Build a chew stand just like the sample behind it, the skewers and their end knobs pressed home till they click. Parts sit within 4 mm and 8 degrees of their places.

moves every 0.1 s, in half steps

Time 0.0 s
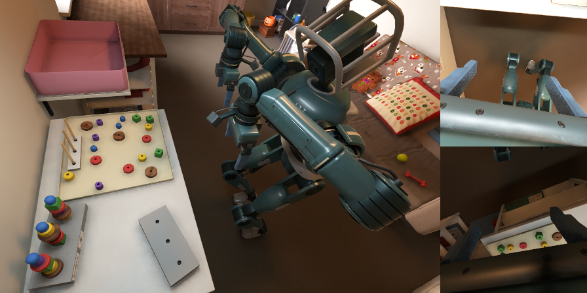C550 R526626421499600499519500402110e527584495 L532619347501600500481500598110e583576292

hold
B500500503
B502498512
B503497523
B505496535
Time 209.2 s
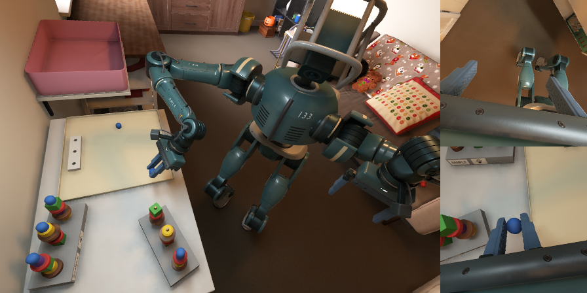C550 R471660345442576471455499589023e465610425 L611619311501600500418500558110e681591314

R551484417498490499500
R551482417500490500500
R552484415500490500500
R552484415498490499500
R549482416498490499500
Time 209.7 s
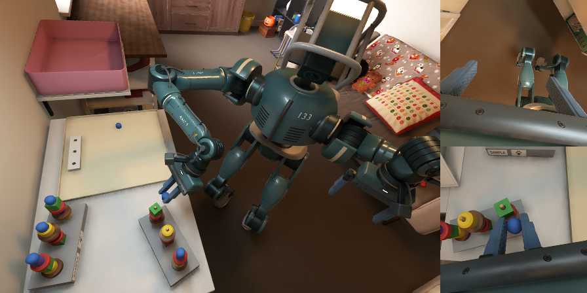C550 R486655322446577466447500585023e473608402 L611619311501600500418500558110e680591314

R548482418499490502500
R544486429499490502500
R532490448498492499500e529490462
R518494470
R506496489
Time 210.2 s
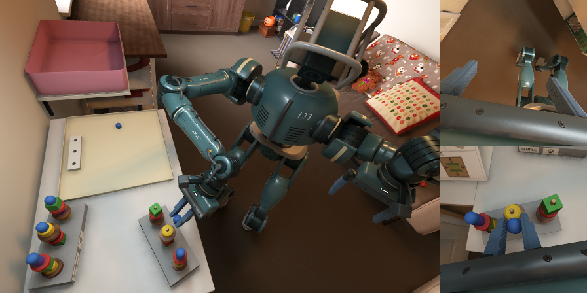C550 R496652305448577462441500581023e482606388 L611619311500600500418500558110e681591314

hold
R500500500
hold
R491502495
R477504483
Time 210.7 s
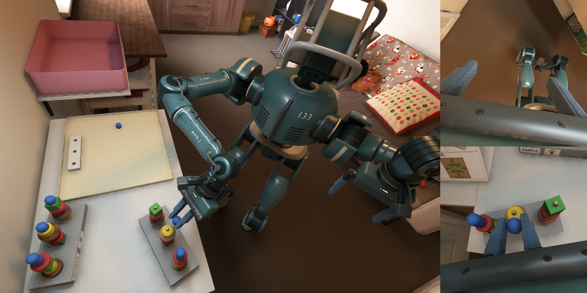C550 R495652304448577462441500581023e482606388 L611619311500600500418500558110e681591314

R468506477
R471506480
R482506487
R493508495
R500510500
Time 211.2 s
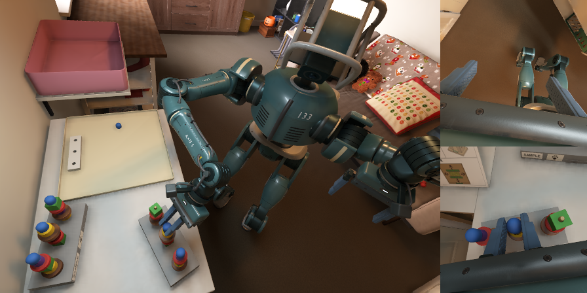C550 R490654300448577462441500581023e482608387 L611619311500600500418500558110e681591314

R500514500
R500516500
R500518500502500501500
R500520500503500499500
R499526502504500495500
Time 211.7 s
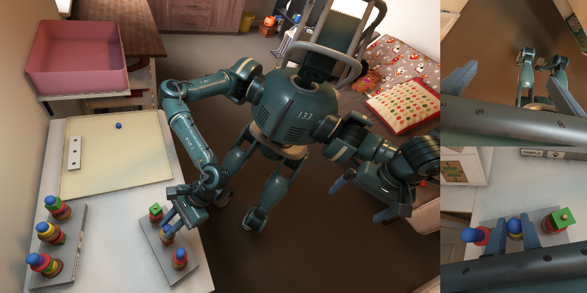C550 R490657300448576462441500581023e482610387 L611619312500600500418500558110e681591314

R499530502
hold
hold
R500510500503500499500
R500498500502500501500
R500496500499500502500
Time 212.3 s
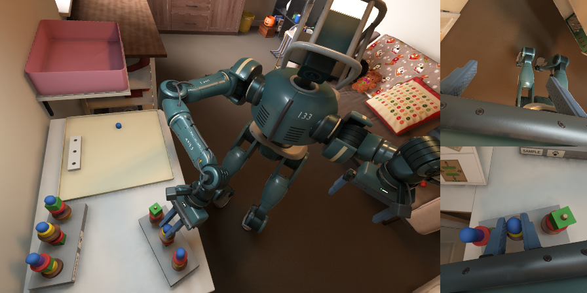C550 R490657300448577462441500581023e482610387 L611619311500600500418500558110e681591314

R500494500
hold
hold
R500494500500500500523
hold
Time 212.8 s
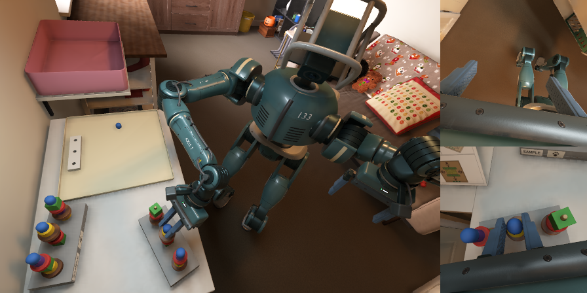C550 R490656300448577462441500581031e482610387 L611619311500600500418500558110e681591314

hold
hold
hold
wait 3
R500498500
R507478505
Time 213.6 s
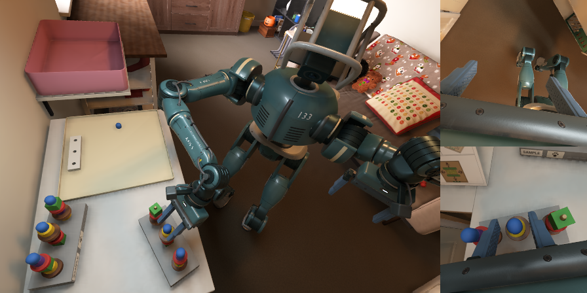C550 R490656300448577462441500581046e482610387 L611619311500600500418500558110e681591314

R508456512500498500500
R493456529500492500500
R475472550500484500500
R458488559500480500500
R455502558500480500500e453500585
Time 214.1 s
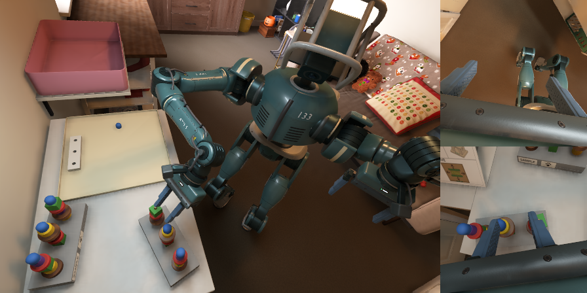C550 R485648310452576457433500574046e474606399 L611619311500600500418500558110e681591314

R465524540500486500500e468508563
R477542521500492500500
R487552506
R492554499
R497546497
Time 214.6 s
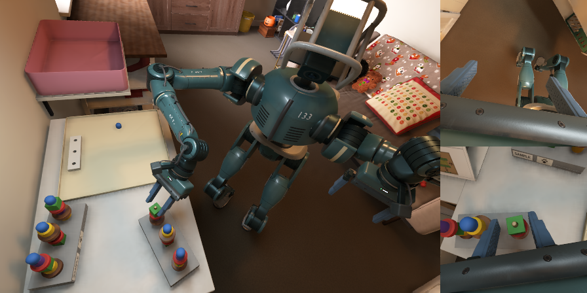C550 R479658316455576453428500569046e469611408 L611619311500600500418500558110e681591314

R497536497
R499520497
R500506500
hold
hold
R500500500500500500460
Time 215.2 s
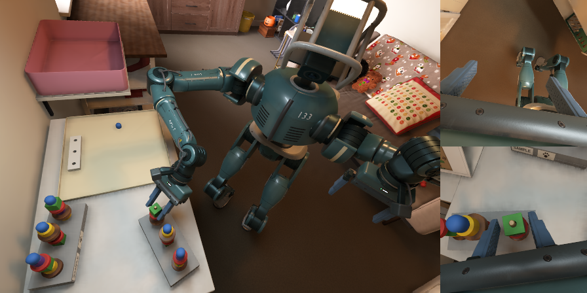C550 R479663315455576453428500569046e469613408 L611619311500600500418500558110e681591314

R500500500500500500460
R500500500500500500460
hold
hold
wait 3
R498500499
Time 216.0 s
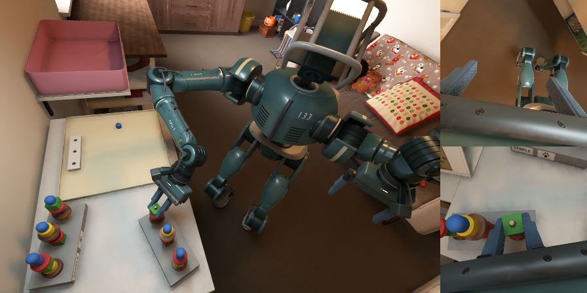C550 R479663315455576453428500569027e469613408 L611619311500600500418500558110e681591314

R498500499500510500500
R497500501500520500500
R497500501500522500500
R499500502502522501500
R500500500502514501500
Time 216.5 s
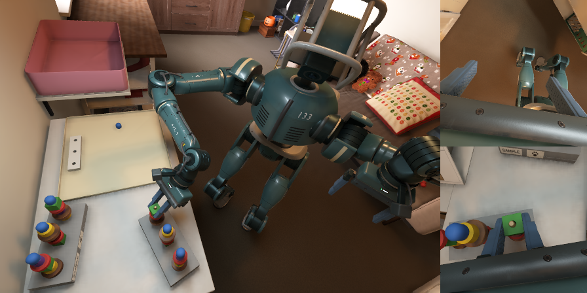C550 R479663315449576461440500580027e471613403 L611619311500600500418500558110e681591314

R500500500500504500500
hold
hold
R500500500500500500519
hold
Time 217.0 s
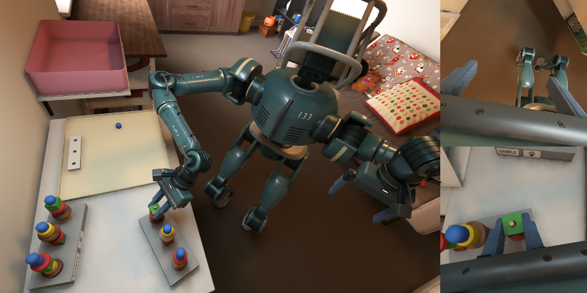C550 R478663315448576462441500581030e472613402 L611619311500600500418500558110e681591314

hold
hold
hold
hold
R502496501
R510478508
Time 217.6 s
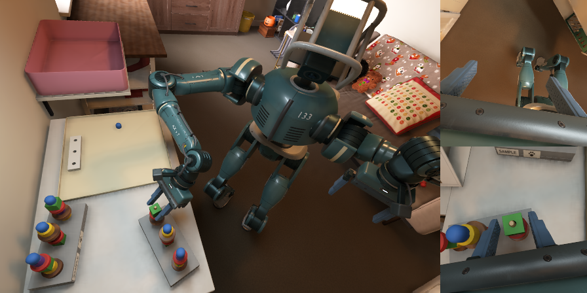C550 R479662316448576462441500581046e472613402 L611619311500600500418500558110e681591314

R517458517
R514446535500502500500
R504448553
R478476569500504500500e479480561
R457506580500506500500e474498580
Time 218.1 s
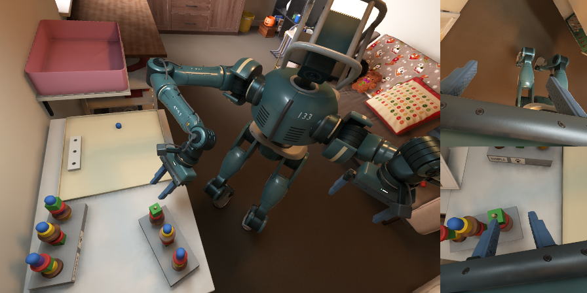C550 R479652327447576463442500582046e468607412 L611619311500600500418500558110e681591314

R448520581501506498500
R445522582503506499500
R445522582502506501500
R446522580500506500500
R446522580500506500500
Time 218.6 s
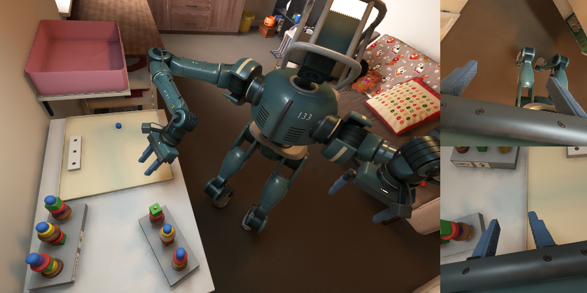C550 R463658352445576466448500585046e463612437 L611619311500600500418500558110e681591314

R446520580500506500500
R445522582500506500500
R445522582502506501500
R446520580502506501500
R448520581500506500500
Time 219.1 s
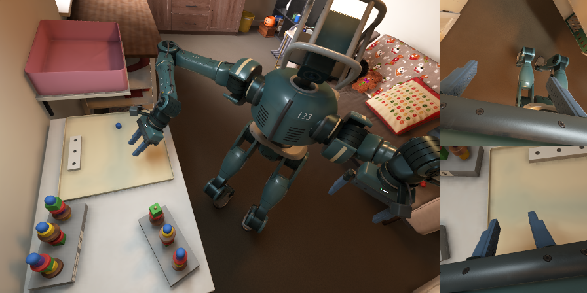C550 R447664375443576469452500588046e468616464 L611619311500600500418500558110e681591314

R448522581500506500500
R446522580500506500500
R446522580500508500500
R445520582500508500500
R445520582500506500500
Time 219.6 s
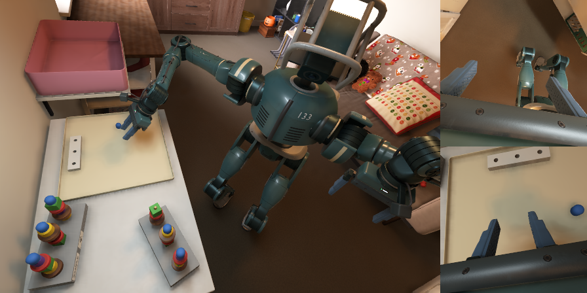C550 R432670397441576473458500591046e479618484 L611619311500600500418500558110e681591314

R446520580500506500500e542508548 Le500498500
R448520581500506500500
R447522578500506500500
R449526579502506501500
R453530572500506500500
